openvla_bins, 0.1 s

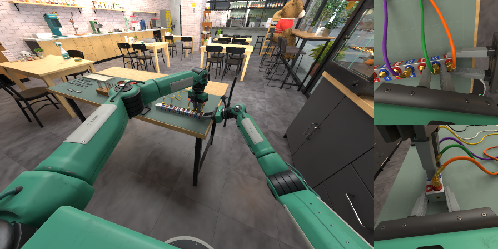R 100 -52 769, -85 7 51, 38 -59 71, 35. L 63 -88 766, 1 77 63, 74 42 -52, 18. Camera 473, 0 -77 -64

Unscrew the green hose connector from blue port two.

128 128 128 128 128 128 57 128 128 128 127 151 147 23
